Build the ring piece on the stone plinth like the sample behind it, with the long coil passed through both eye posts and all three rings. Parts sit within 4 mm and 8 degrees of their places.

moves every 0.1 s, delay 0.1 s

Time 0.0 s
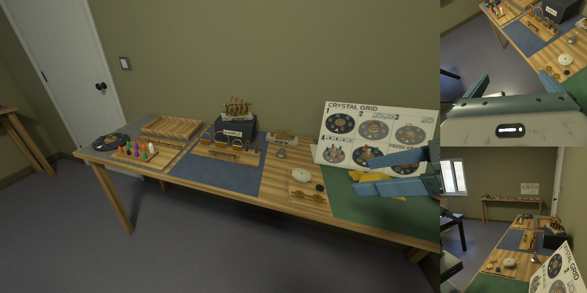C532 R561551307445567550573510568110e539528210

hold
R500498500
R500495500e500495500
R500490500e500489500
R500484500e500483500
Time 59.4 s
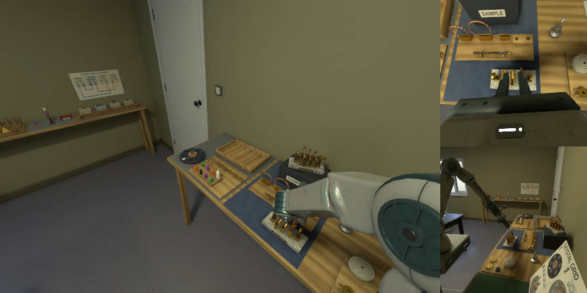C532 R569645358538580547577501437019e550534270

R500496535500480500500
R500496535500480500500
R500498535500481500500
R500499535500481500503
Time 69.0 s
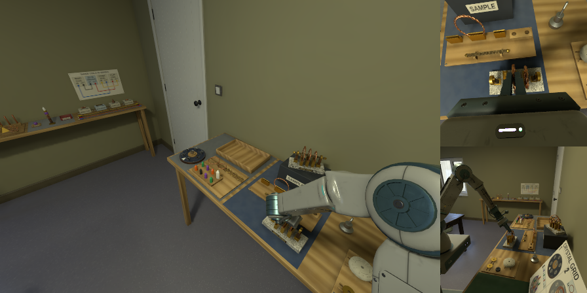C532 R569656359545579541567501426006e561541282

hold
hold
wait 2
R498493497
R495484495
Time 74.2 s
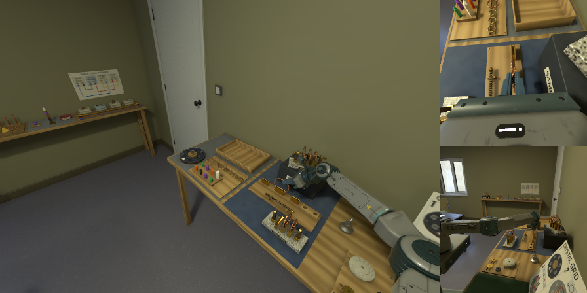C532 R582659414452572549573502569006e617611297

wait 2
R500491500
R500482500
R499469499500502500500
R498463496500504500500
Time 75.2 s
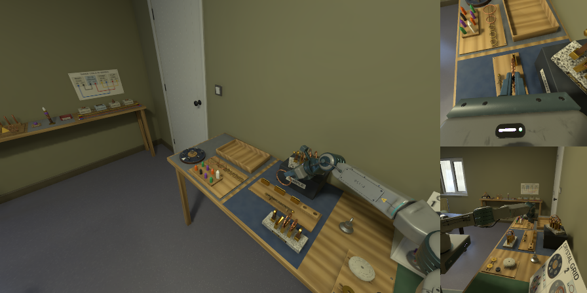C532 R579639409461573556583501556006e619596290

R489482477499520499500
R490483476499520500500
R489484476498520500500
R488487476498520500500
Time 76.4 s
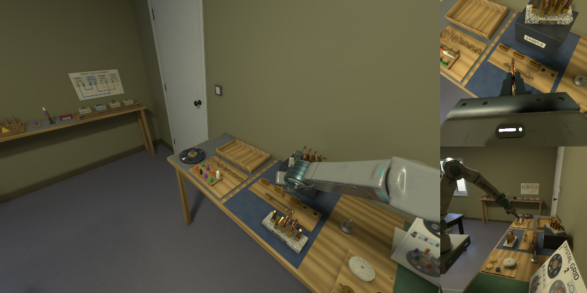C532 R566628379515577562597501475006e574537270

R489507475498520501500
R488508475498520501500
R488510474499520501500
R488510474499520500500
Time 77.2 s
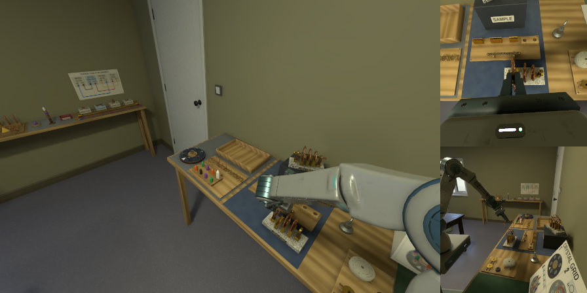C532 R556636359543579544571501429006e559534269

hold
R499501498
R500500499500500500500
hold
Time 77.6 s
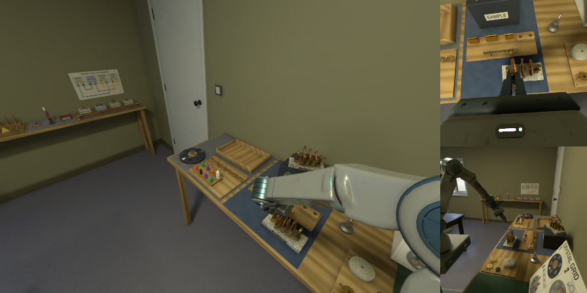C532 R556637357544580541567501426006e558534270

hold
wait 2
R504503504
R509508508
R514513512
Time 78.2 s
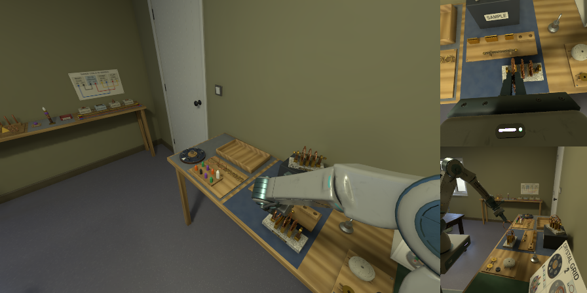C532 R557637358544579541567501426006e558535271

R515516513501500501500
R512518510
R507519506
R503519502
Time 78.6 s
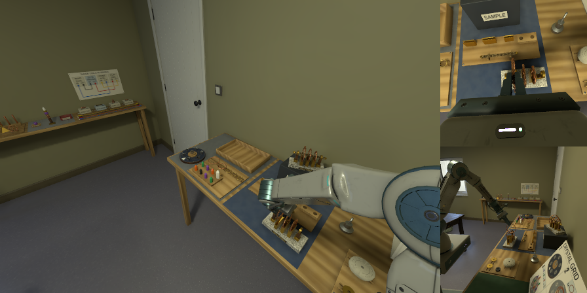C532 R562644363544580542567502426006e561538277

R501517501
R500515500
R499513500
R499511499
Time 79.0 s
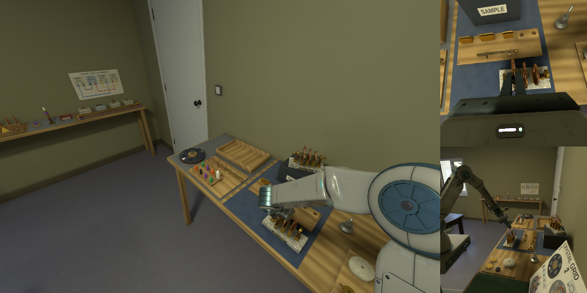C532 R562651363544580542567502426006e562541282

R500509500
R500506500
R500503500
hold
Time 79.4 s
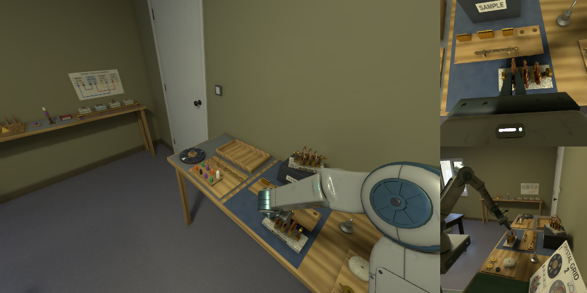C532 R562654363544579542567502426006e562543284

hold
R500502500500500500510
R500502500500500500509
hold
hold
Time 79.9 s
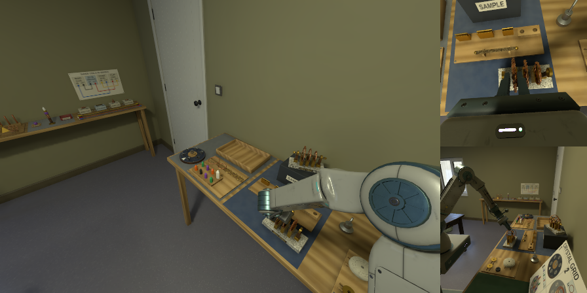C532 R562655363544579542567502426015e562543284

hold
hold
R498492497
R496483495500500500503
R495472493499497500500
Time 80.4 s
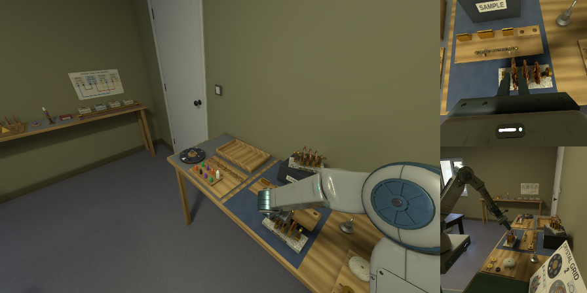C532 R561653363544579542567502426015e562542283

R497468494498493501504
R505473499497488502500
R513483505497485503505
R519491510496482503500
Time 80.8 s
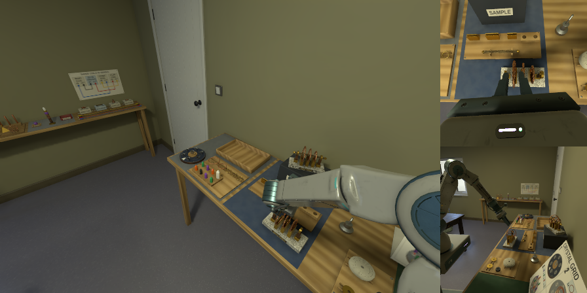C532 R562642362537581545576501435027e562536274

R520495511496481503503
R519498510497481502500
R518502509498481501500
R516506509498480500500
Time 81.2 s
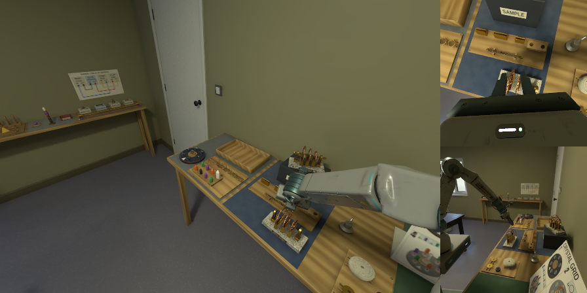C532 R569640366522585548590502456029e569536269

R515509508499480500504
R514511508500480500500
R513512507501480500500
R512514507501480500500
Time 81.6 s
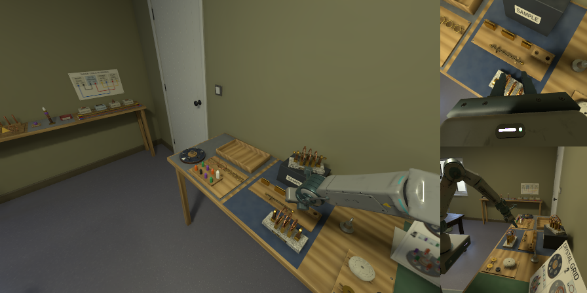C532 R575643369508585552599501483033e581539269

R512515507501480500500
R512516507501480500500
R511517506502480500500
R511517506503480500500
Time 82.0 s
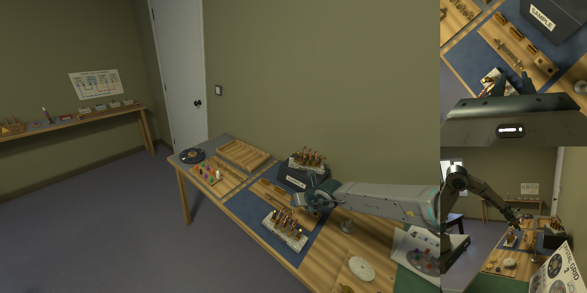C532 R580650372493584553599502511033e599549269

R510518505503480501500
R510518505502480501500
R510519505502480501500
R509519505502480501500
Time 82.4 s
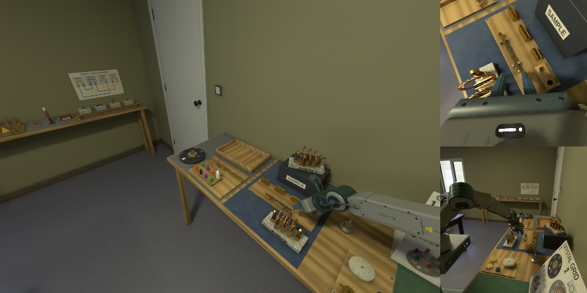C532 R584657375477582552592502539033e619568267

R509519505503481502500
R508518504503482502500
R507516503502484501500
R505512502501488501500
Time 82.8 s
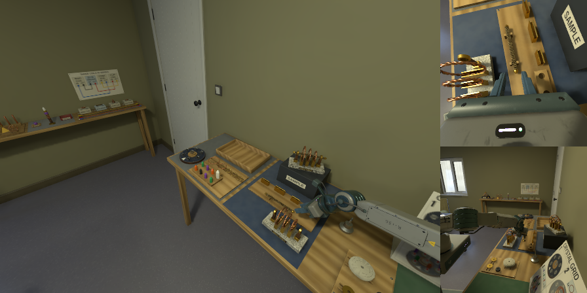C532 R588664376462579547579502561033e633591266

R503507502501492501500
R501504501
hold
R500500500
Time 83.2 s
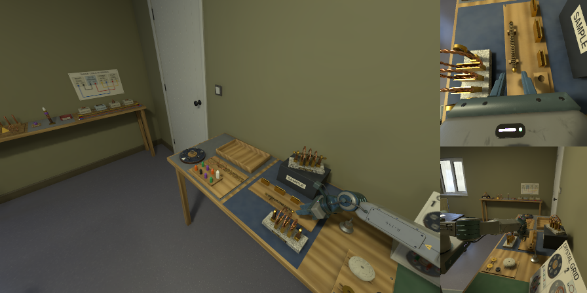C532 R590667377456578544573502569033e635601267

hold
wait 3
R498505502
R496510504500500500497
R493515507
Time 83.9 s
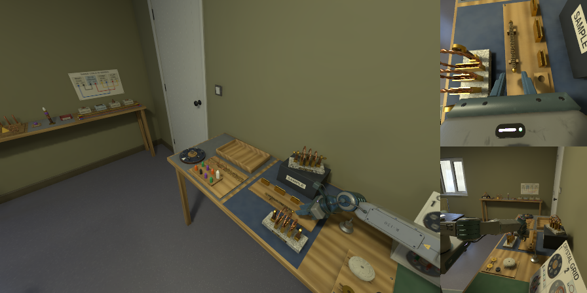C532 R589668377457579544573502569033e635601267

R493517508
R493516508
R494513507
R495510505
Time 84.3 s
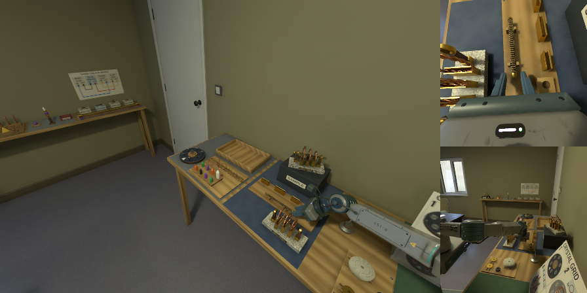C532 R586674381456579544573502569030e634605271

R496508504
hold
R499501501
hold
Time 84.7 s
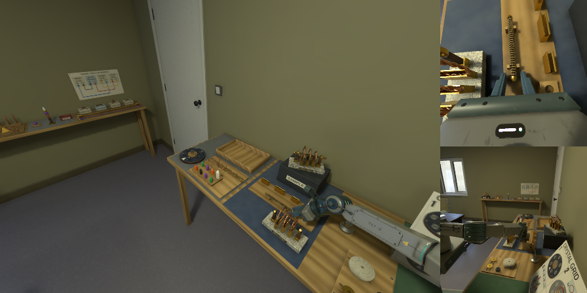C532 R585677382457579544573502568030e633606274

R500500500500500500470
hold
hold
hold
hold
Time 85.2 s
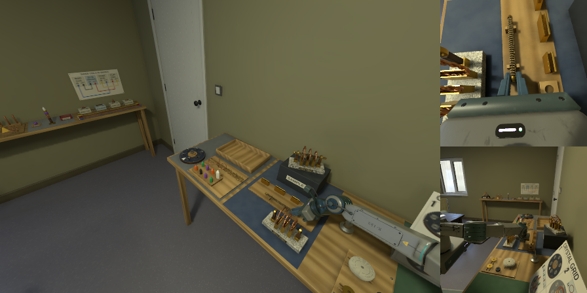C532 R585677382457579544573502568013e633607274

hold
R500492500
R501483498
R505472492
R512468483
R520470472501500500500
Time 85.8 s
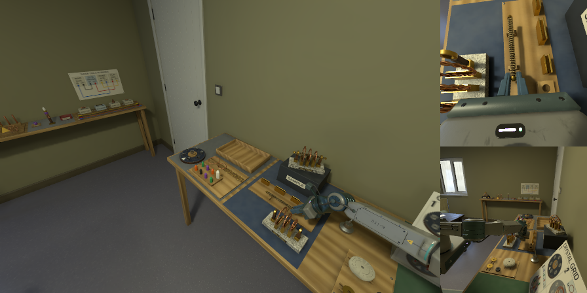C532 R586671381457579544573502568013e634603272

R527477462
R530481457500501500500
R530482457
R527483461
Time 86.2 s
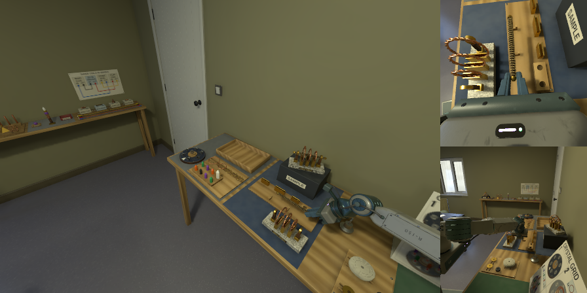C532 R596661367458578545573501568013e638597255

R524485466
R518490475500501500500
R512493483
R506497492
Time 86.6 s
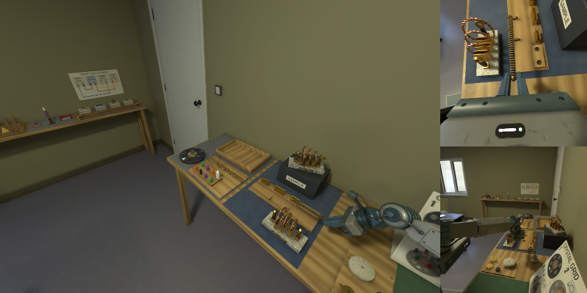C532 R606655353458578546574501567013e641595239

hold
R500500500
hold
hold
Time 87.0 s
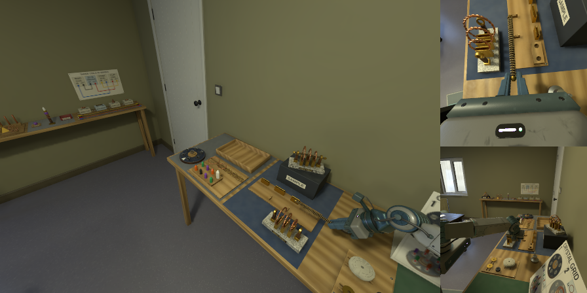C532 R607654351458579546574501567013e641595237

hold
hold
R501501493
R503502485
R505503474
